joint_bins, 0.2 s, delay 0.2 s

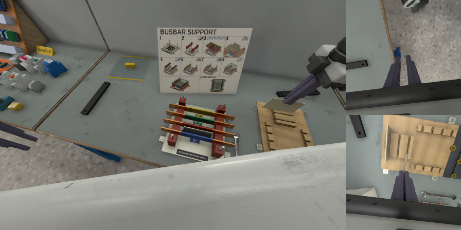R joints 79 90 -71 110 92 -98 -47, 356 -472 129, 0 -1 -100, -92 39 -1, 2. L joints 128 92 -116 128 -83 101 -76, 310 390 141, 0 0 -100, -92 39 0, 16. Torso joints 327. Base. Camera 138 -10 473, 52 -7 -85, -14 -99 0

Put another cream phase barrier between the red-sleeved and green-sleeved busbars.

139 105 130 143 137 117 168 0 129 128 127 128 128 128 128 31 128 128 128 128
